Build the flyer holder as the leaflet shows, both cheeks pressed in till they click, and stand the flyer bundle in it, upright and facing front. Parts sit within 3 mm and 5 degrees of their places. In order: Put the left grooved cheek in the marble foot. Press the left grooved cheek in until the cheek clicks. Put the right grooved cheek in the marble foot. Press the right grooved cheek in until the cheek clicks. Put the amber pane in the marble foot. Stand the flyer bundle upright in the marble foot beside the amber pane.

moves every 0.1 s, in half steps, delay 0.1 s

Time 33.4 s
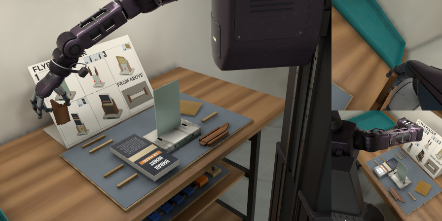C530 R404615464493597521419507441059t514495604i518586605m507548605r489582602l477583589e481544494

hold
hold
R504500499
hold
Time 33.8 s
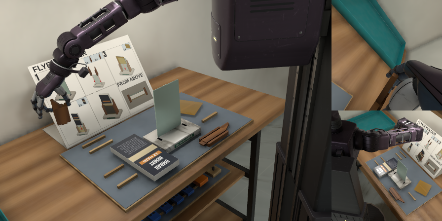C530 R404615464493597521419507441059t514495604i518586605m507548605r489582602l477583589e481544494

hold
hold
R503498496
B496505496
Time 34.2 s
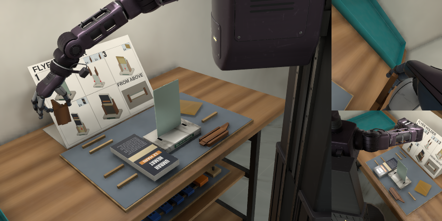C530 R405616464493597521420507441059t514495604i518586605m507548605r489582602l477583589e481544494

B489513489
B481523480
B475532472
B469540465
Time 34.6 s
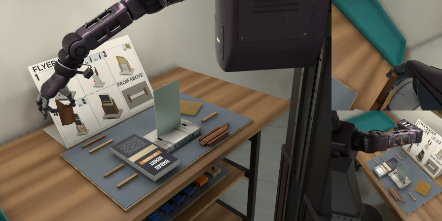C530 R410616464494598521418507443059t514495604i518586605m507548605r489582602l477583589e488544491

B463547460
B460552456
B458555453
B458555453
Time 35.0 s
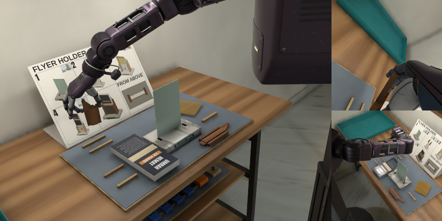C530 R432616459496597522412507453059t514495604i518586605m507548605r489582602l477583589e512544478

B458554453
B460553455
B464548459
R500500498500500498500 B468541465
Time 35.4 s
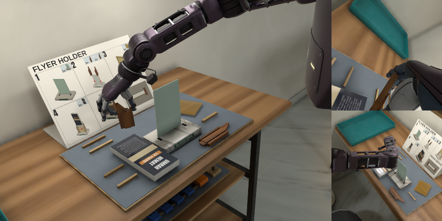C530 R458616451499597522407507465059t514495604i518586605m507548605r489582602l477583589e539544460

B474532472
B481523480
B489513488
R495502503
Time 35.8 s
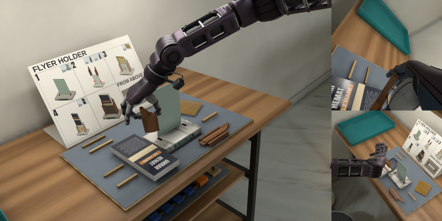C530 R474615443501597523404508473059t514495604i518586605m507548605r489582602l477583589e555544446

hold
hold
hold
hold
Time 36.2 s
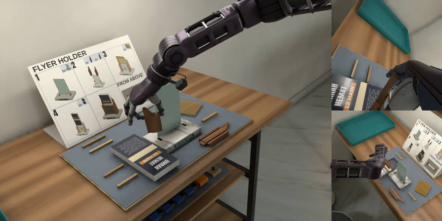C530 R475616444502597522404508473059t514495604i518586605m507548605r489582602l477583589e557544444

hold
hold
hold
R488500512506524503500
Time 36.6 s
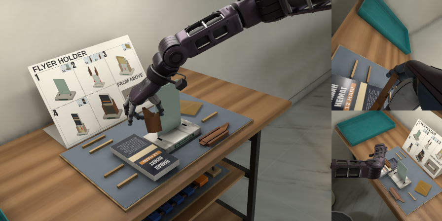C530 R475616443502597522404508473059t514495604i518586605m507548605r489582602l477583589e557544444

R478502525510546504500
R473508530511560506500
R477514531513562506500
R485524528513564508500
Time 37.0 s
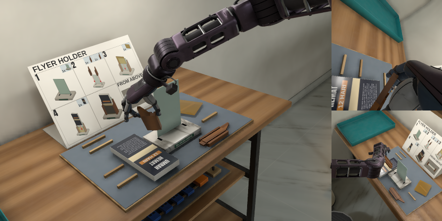C530 R472616448506596526400507498059t514495604i518586605m507548605r489582602l477583589e554546442

R492528523513560508500
R506528523509542507500
R516524525507524505500
R517514519
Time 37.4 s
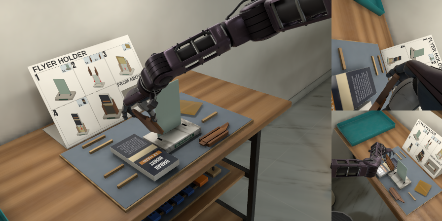C530 R470622453512595529406501535059t515495604i518586605m507548605r489582602l477583589e549553437

hold
hold
hold
hold
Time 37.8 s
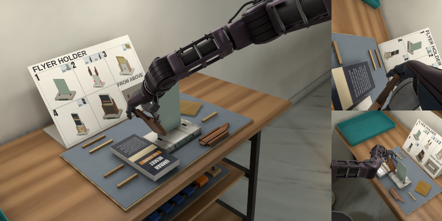C530 R472624456512595530408499539059t515495604i518586605m507548605r489582602l477583589e550554437

hold
R500498498
hold
hold
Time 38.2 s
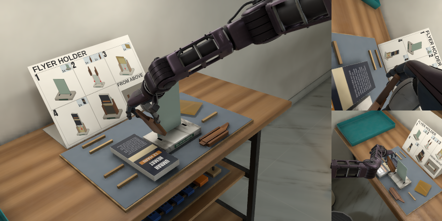C530 R472624456512595530408499539059t515495604i518586605m507548605r489582602l477583589e550554437

hold
R504504511488494502500
R506508525479486507500
R513504534485486504500
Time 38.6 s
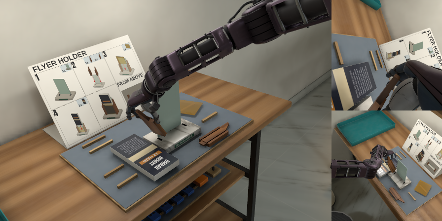C530 R472625457511596526407501537059t515495604i518586605m507548605r489582602l477583589e550554437

R516498529500490498500
R517494523513494492500
R515494521520496489500
R513494520524498488500
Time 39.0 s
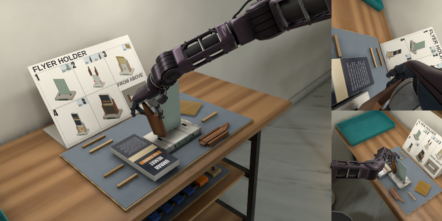C530 R475625463511595528405502531059t515495604i518586605m507548605r489582602l477583589e553553439

R513494520527500486500e488494498
R511496518525500486500
R507496517522502487500
R504496513515506492500
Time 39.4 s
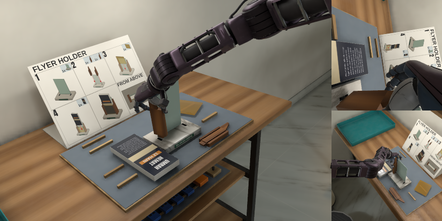C530 R477624468519588543405506531059t515495604i518586605m507548605r489582602l477583589e551552439

R499498508509514495500
R498498502505524497500
R498498502505532497500
R498498502504536499500
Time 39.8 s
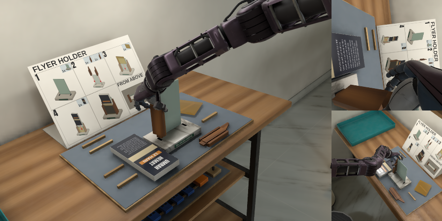C530 R477624470528585545410507542059t515495604i518586605m507548605r489582602l477583589e547553436

R498500502504536499500
R500498500502524498500
hold
hold
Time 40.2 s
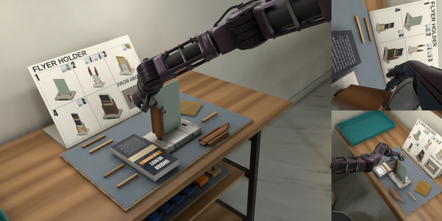C530 R477624471537584540420507559059t515495604i518586605m507548605r489582602l477583589e540555431

R503498496500500500500
hold
R501504496
R502510498502498500500
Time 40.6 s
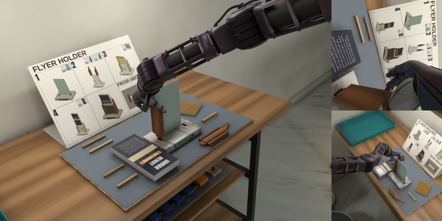C530 R477624471537584540420507559059t515495604i518586605m507548605r489582602l477583589e540555431

R504516499
R504514499502498500500
R502514498
R502516498
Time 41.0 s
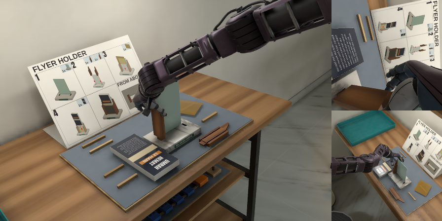C530 R478627471537583541419507558059t515495604i518586605m507548605r489582602l477583589e540556430

R502514498
R501508496
hold
hold
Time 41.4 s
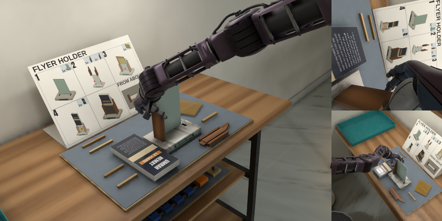C530 R478629471537583541419507558059t514495604i518586605m507548605r489582602l477583589e539558428

R502500498
Rt498502501i500492501m498500500r500495500l500495502
R506498491502504502500t498502500i500486500m497502500r500490500l500491503
R511496483502506502500t499509501i500497501m497500500r500485500l500486503
R513494480501508504500t500525501i500494502m499494498r500484500l500485501
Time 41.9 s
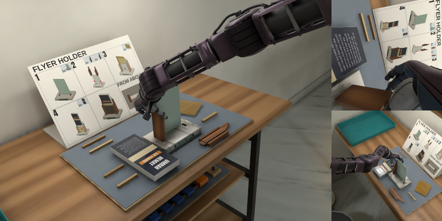C530 R478629470537583541420506560054t513497604i518575605m504551606r490574602l477576591e539558428

R511492480499508504500t500509500i500498500m499509500r500501500l500498500
R509480483i500494499m500520497r500506500l500504500
R504468490t500501499m500518496
R493468505t500499499l500503500
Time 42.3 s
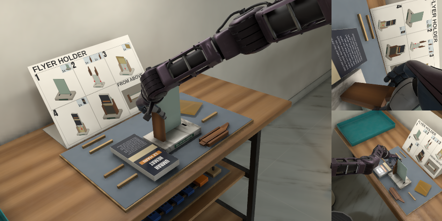C530 R480627468537584539422504563050t513508605i518572606m503569606r489571603l477571592e542557431

R484480514m500502500l500503500
R482500513t500499500m500497501l500502500
R484510510m500496501
R490516500
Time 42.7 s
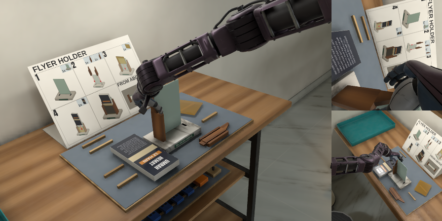C530 R477625470537584539422505563053t513507604i518571606m503574605r489572603l477574592e540556430

R493516495
R495520493t502504500
R493522495
R493524495t508506501
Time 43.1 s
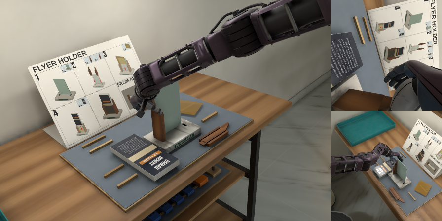C530 R475627469537584539422505563056t505503603i518571606m503572605r489572603l477574592e537557426

R493528495t512507502
Rt515509502
Rt519510502
R500518500t523512502
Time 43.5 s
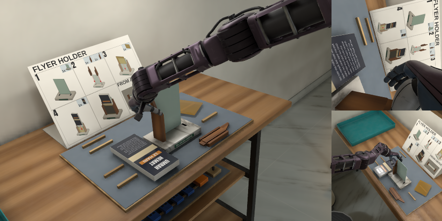C530 R474628469538584539422506563057t499502602i518571606m503572605r489572603l477574592e534558423

Rt525513502
Rt527514501
R504506503t517503502i500489500m500488500r500489500l500489500
R511484508t513501502e528482539
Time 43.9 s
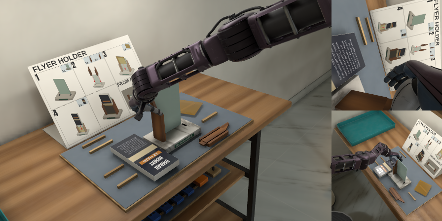C530 R475628469538584539422506563056t501502603i518571606m503572605r489572603l477573592e534558423

R515474510t511500502i500488500m500488500r500488499l500491499
R511480506t507507501i500499500m500501500r500495499l500496499
R507490495500498502500t502513500i500499499m500501499r500497500l500497500
R506494491500496500500t501517499i500497499m500500499r500498500l500497500
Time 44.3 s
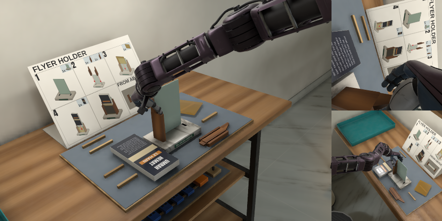C530 R476625471537584539422505563041t513507605i518560606m503561605r489559602l477561592e538555429

R505496493500494498500t500503500i500495500m500495500r500497500l500497500
R507500495498494498500t500505500
R505500495498494498500t499499500m500496500
R507500493498492498500t500505500i500498500m501500500
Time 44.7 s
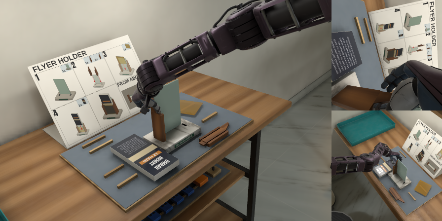C530 R477624470537584540420507560027t513516605i518555605m503557605r489556602l477558592e540555431

R506498491498490498500t500509499i500496499m500499500
R507498493496488497500t500506500i500501500m500499500
R505494495496490497500t500502500i500500499
R503490496t500505499i500497500m500499500r500494500l500493500
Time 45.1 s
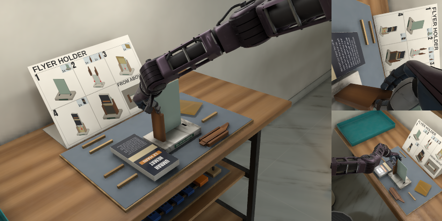C530 R478624469535584541416509554020t513522604i518554605m503556605r489556602l477558592e542554433

R500486498t501510497i500492498m500497499r500493500
R500482498t501510497i500495499m500496499r500496500l500496500
R500482498t500507498i500494498m500496499r500497500l500497500
Rt500503499i500497499r500498500
